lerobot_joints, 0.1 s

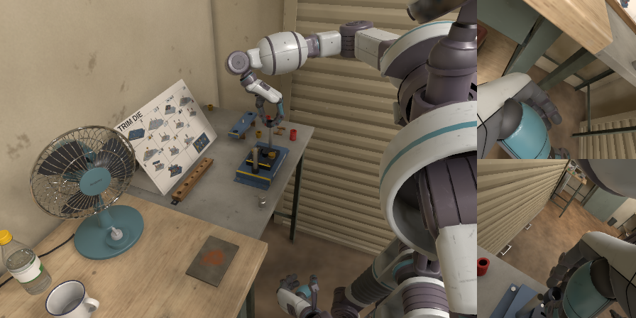R joints 73 71 -73 104 107 -115 -136, 447 -454 1038, -4 1 -100, -99 12 4, 19, tips 22 36 153, 35 75 155, 9 76 154. L joints -16 49 -39 125 36 -23 77, 221 25 778, -20 -90 -39, -87 -2 48, 40, tips 21 -27 153, 30 -88 155, 6 -88 154. Torso joints 559. Base. Camera 211 596 1695, 26 -74 -62, -95 -31 -4
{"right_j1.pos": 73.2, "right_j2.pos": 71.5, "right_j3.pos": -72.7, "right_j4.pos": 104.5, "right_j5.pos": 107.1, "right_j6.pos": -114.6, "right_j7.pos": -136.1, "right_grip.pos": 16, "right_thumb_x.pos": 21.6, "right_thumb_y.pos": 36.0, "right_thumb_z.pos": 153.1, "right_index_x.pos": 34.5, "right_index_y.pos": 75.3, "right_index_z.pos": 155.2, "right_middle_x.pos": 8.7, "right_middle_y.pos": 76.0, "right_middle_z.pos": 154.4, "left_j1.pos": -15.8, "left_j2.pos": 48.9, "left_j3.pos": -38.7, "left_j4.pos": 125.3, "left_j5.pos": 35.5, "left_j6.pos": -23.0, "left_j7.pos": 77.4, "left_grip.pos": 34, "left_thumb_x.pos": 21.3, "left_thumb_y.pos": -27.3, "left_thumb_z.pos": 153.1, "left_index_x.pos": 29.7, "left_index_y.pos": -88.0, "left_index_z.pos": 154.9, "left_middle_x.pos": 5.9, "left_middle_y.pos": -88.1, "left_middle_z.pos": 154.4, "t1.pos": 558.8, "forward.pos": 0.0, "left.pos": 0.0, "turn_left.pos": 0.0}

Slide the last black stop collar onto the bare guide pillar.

{"right_j1.pos": 78.8, "right_j2.pos": 71.9, "right_j3.pos": -79.7, "right_j4.pos": 104.0, "right_j5.pos": 105.3, "right_j6.pos": -115.1, "right_j7.pos": -141.4, "right_grip.pos": 4, "right_thumb_x.pos": 22.3, "right_thumb_y.pos": 48.2, "right_thumb_z.pos": 150.2, "right_index_x.pos": 33.0, "right_index_y.pos": 69.5, "right_index_z.pos": 153.2, "right_middle_x.pos": 8.2, "right_middle_y.pos": 71.3, "right_middle_z.pos": 152.1, "left_j1.pos": -15.8, "left_j2.pos": 49.0, "left_j3.pos": -38.8, "left_j4.pos": 125.2, "left_j5.pos": 35.6, "left_j6.pos": -23.0, "left_j7.pos": 77.4, "left_grip.pos": 34, "left_thumb_x.pos": 20.7, "left_thumb_y.pos": -27.1, "left_thumb_z.pos": 153.1, "left_index_x.pos": 29.7, "left_index_y.pos": -88.1, "left_index_z.pos": 154.9, "left_middle_x.pos": 5.9, "left_middle_y.pos": -88.2, "left_middle_z.pos": 154.5, "t1.pos": 559.2, "forward.pos": 0.1, "left.pos": -0.1, "turn_left.pos": 0.0}
